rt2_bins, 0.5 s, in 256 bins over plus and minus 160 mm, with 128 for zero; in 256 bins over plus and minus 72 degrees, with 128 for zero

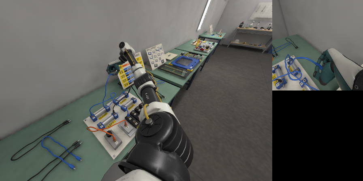R 469 -570 271, -4 47 -88, 98 19 6, 1, tips 18 35 106, 18 57 108, 6 45 63, -10 43 56, -22 42 51. Base. Head -64 40. Camera 31 -84 662, 32 -68 -66, -90 -43 1

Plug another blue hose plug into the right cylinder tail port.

0 130 161 107 125 146 112 255 127 125 130 127 129 130 128 128 128 128 128 128 128 128 128 128 128 128 128 128
